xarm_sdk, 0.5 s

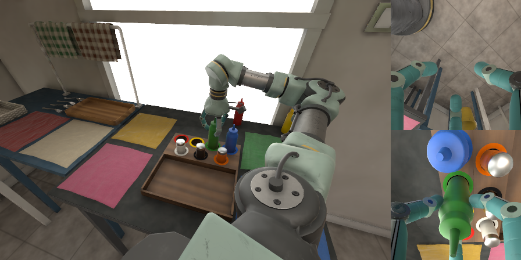R 306 -540 130, 3 -5 -100, 30 95 -4, 40, tips 0 -27 146, 25 14 146, -24 14 146. L 419 300 199, 0 0 -100, 0 100 0, 58, tips 0 37 146, 32 -19 147, -32 -19 147. Base. Head -55 38. Camera 74 -72 529, 45 -65 -62, -82 -57 0
right.set_servo_cartesian([305.9, -540.1, 130.4, -177.9, 2.4, 162.6])
right.set_gripper_position(239)
right.move_thumb(0.0, -27.4, 146.5)
right.move_index(25.1, 14.1, 146.2)
right.move_middle(-23.8, 14.1, 146.0)
left.set_servo_cartesian([419.5, 300.2, 198.8, 179.8, -0.1, -179.8])
left.set_gripper_position(346)
left.move_thumb(0.0, 36.8, 146.4)
left.move_index(31.8, -18.7, 146.5)
left.move_middle(-32.0, -18.5, 146.7)
base.move(0.0, 0.0, 0.0)
head.move(-55.0, 37.9)

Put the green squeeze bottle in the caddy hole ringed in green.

right.set_servo_cartesian([306.2, -540.9, 117.2, -177.9, 2.4, 162.6])
right.set_gripper_position(150)
right.move_thumb(0.0, -16.7, 143.0)
right.move_index(12.8, 5.5, 141.1)
right.move_middle(-11.5, 6.3, 140.4)
left.set_servo_cartesian([419.3, 300.3, 198.8, 179.8, -0.1, -179.8])
left.set_gripper_position(344)
left.move_thumb(0.0, 36.5, 146.3)
left.move_index(31.8, -18.8, 146.5)
left.move_middle(-32.0, -18.6, 146.7)
base.move(0.1, -0.1, 0.0)
